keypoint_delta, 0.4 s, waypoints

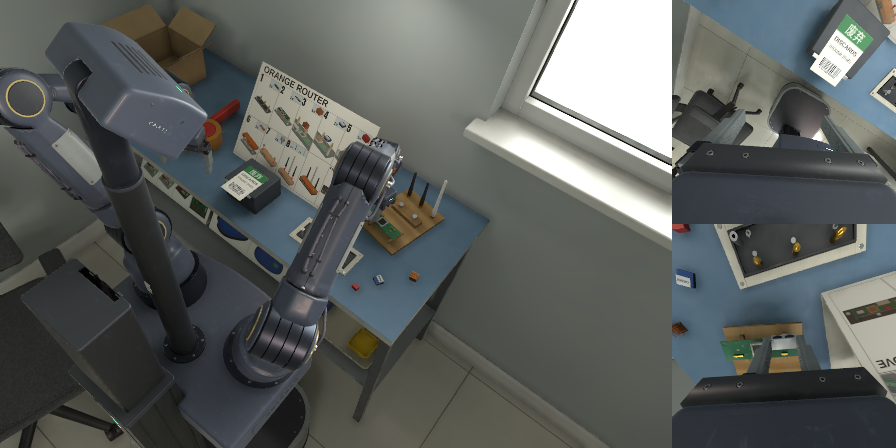R 184 1046 865, 0 100 0, -65 0 76, 35. L -301 907 876, 0 100 0, 98 0 -22, 110. Base. Camera 1119, 7 79 61, 100 -8 0

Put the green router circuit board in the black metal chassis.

R359493442480500528520500471 L499500500
